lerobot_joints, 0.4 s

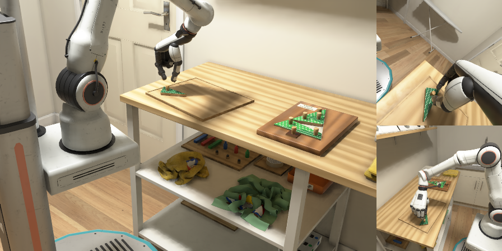R joints -9 17 104 14 83 -141, 508 195 83, 1 -2 -100, -31 95 -2, 10, tips 21 44 177, 22 89 178, 9 62 105, -14 57 94, -30 55 84. Torso joints 430. Camera -398 -1090 639, 55 71 -44, 79 -61 1
{"j1.pos": -8.8, "j2.pos": 17.0, "j3.pos": 104.3, "j4.pos": 14.2, "j5.pos": 82.7, "j6.pos": -140.6, "grip.pos": 7, "thumb_x.pos": 21.0, "thumb_y.pos": 44.3, "thumb_z.pos": 176.6, "index_x.pos": 21.9, "index_y.pos": 88.6, "index_z.pos": 178.1, "middle_x.pos": 9.0, "middle_y.pos": 62.0, "middle_z.pos": 105.0, "ring_x.pos": -14.3, "ring_y.pos": 57.1, "ring_z.pos": 93.9, "little_x.pos": -30.3, "little_y.pos": 55.2, "little_z.pos": 84.5, "t1.pos": 430.0}

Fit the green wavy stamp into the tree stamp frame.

{"j1.pos": -9.5, "j2.pos": 18.4, "j3.pos": 103.4, "j4.pos": 13.6, "j5.pos": 84.2, "j6.pos": -141.9, "grip.pos": 7, "thumb_x.pos": 21.1, "thumb_y.pos": 44.4, "thumb_z.pos": 176.6, "index_x.pos": 21.4, "index_y.pos": 89.2, "index_z.pos": 177.9, "middle_x.pos": 8.9, "middle_y.pos": 62.1, "middle_z.pos": 105.1, "ring_x.pos": -14.4, "ring_y.pos": 57.2, "ring_z.pos": 94.1, "little_x.pos": -29.9, "little_y.pos": 55.1, "little_z.pos": 84.3, "t1.pos": 430.0}
